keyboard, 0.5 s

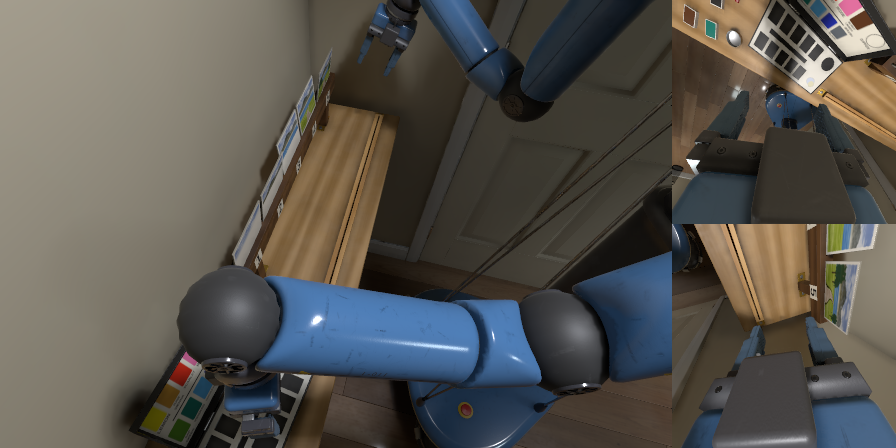R 108 539 845, -30 95 7, -92 -31 24, 60. L -73 506 106, 0 100 0, -10 0 100, 94. Base. Camera 758, 2 82 57, 100 -3 0

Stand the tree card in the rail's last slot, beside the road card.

esc
